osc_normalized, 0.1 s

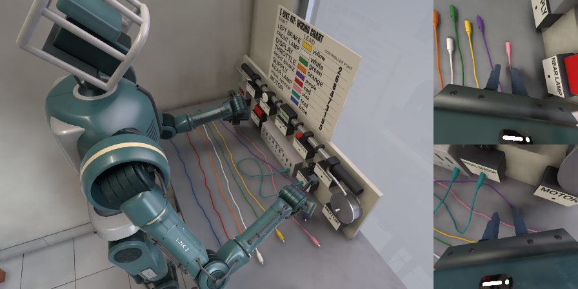R 559 -229 66, 49 28 -82, 54 -84 4, 29. L 536 282 61, 19 55 -82, 94 -34 -1, 24. Base. Camera 87 -647 908, 26 67 -70, 93 -36 0

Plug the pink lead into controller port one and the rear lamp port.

[0.022, -0.041, -0.040, -0.017, -0.009, 0.075, 0.41, 0.031, 0.064, -0.024, -0.001, 0.003, 0.106, 0.57, 0.000, 0.000, 0.000]
